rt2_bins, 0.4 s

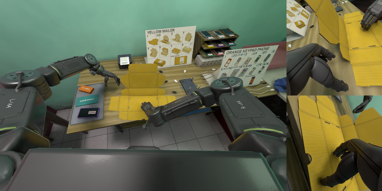R 378 -21 15, 18 -19 -96, 78 63 2, 63, tips 10 0 104, 16 75 105, 3 77 105, -10 78 102, -23 79 90. L 541 221 82, -40 -6 -92, -41 90 12, 71, tips 13 2 105, 17 -81 107, 3 -82 105, -10 -83 102, -23 -81 89. Base. Head 1 57. Camera 122 2 609, 54 1 -84, 1 -100 0

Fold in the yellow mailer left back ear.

0 128 128 128 128 128 128 57 128 128 128 128 128 128 128 128 128 128 128 128 128 128 128 118 129 113 157 143 214 43 128 127 128 128 127 128 128 130 128 128 131 128 128 128 128 128 128 128 128 128
